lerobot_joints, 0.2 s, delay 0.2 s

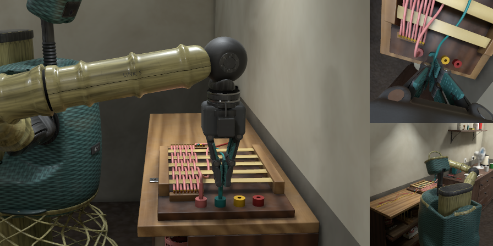R joints 131 60 61 89 -70 -98 -84, 740 -478 92, 0 1 -100, 94 34 0, 4. Torso joints 366. Base. Camera 925 -1334 432, -28 92 -26, 96 29 0
{"j1.pos": 131.3, "j2.pos": 59.7, "j3.pos": 61.4, "j4.pos": 89.3, "j5.pos": -70.2, "j6.pos": -98.2, "j7.pos": -84.2, "grip.pos": 3, "t1.pos": 365.9, "forward.pos": 0.0, "left.pos": 0.0, "turn_left.pos": 0.0}

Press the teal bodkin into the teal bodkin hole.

{"j1.pos": 130.7, "j2.pos": 60.2, "j3.pos": 60.8, "j4.pos": 89.9, "j5.pos": -70.6, "j6.pos": -97.0, "j7.pos": -84.3, "grip.pos": 0, "t1.pos": 365.7, "forward.pos": 0.0, "left.pos": 0.0, "turn_left.pos": 0.0}
